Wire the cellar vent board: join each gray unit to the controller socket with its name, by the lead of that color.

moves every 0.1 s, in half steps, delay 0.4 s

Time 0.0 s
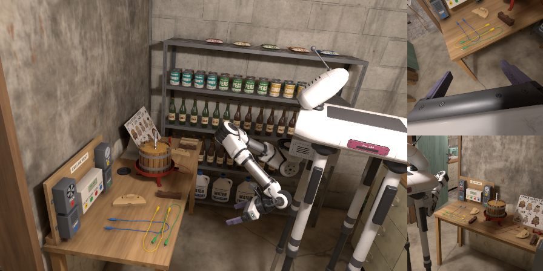C524 R545698483426562528538503592110e535623529

hold
B504500500
B513501500
B526503500
B540504500
B551505500
B558505500
B562505500
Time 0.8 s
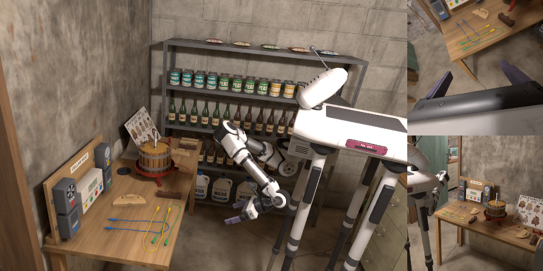C524 R541697485426561528538503592110e530623530

B564506499
B562506499
B558505500
B550504500
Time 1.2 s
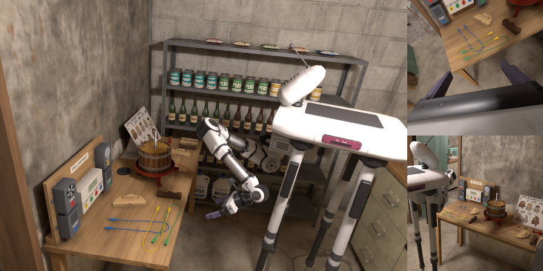C524 R518698493426562528538503592110e508623538

B540504500
B528503500
B515502500
hold
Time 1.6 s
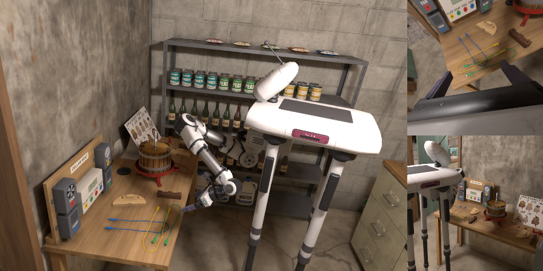C524 R492698502427562528538503592110e484623546

hold
hold
hold
hold
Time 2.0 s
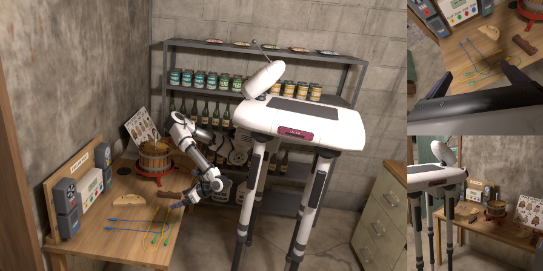C524 R486698503427562528538503592110e477623549

hold
hold
R477518499500494492460
R449538496498486486460
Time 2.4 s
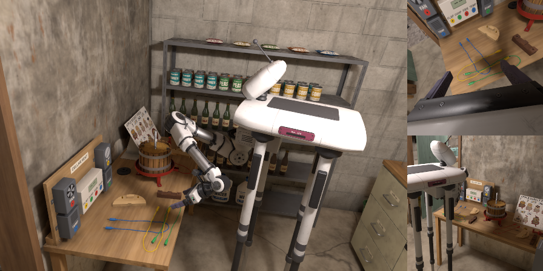C524 R487698503427562528538503592110e477623549

R423548502497482482460
R411544508497480484500
R401532517499480488460e492534607
R395518525500484494460e496536606
R393508532500486500460e501546602
